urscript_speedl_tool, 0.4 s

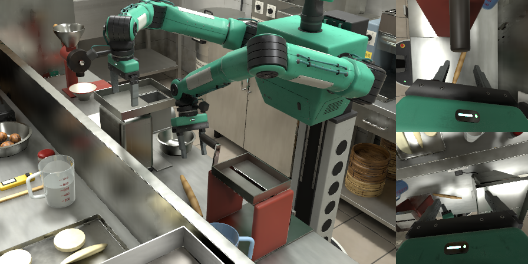R -208 605 1336, 0 100 0, -59 0 81, 110. L 9 792 1315, 17 88 -44, -90 -5 -43, 60. Camera 967, 1 48 88, 100 -3 0

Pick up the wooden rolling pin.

speedl(in_tool([-0.001, 0.001, 0.000, 0.00, 0.00, 0.00]), a=5) # right
rq_move(0) # right
speedl(in_tool([-0.080, 0.011, 0.143, -0.05, 0.19, 0.29]), a=5) # left
rq_move(117) # left
